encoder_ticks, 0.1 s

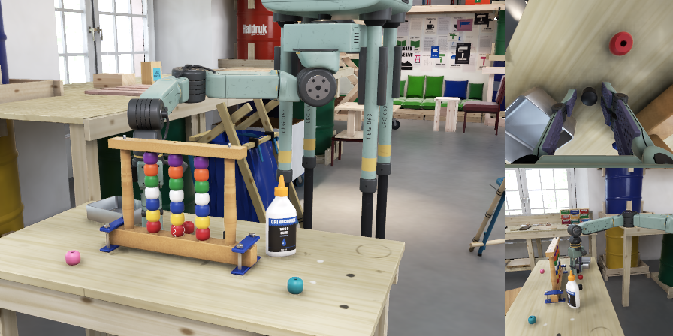R joints 62 92 -96 84 -87 84 -109, 771 -198 18, 0 0 -100, 75 66 -1, 42. Torso joints 611. Camera 1731 499 414, -88 -41 -23, -42 91 0
2751,3096,952,3008,1054,3006,810,42,611

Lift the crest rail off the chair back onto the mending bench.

2751,3120,972,3018,1075,3027,830,47,611
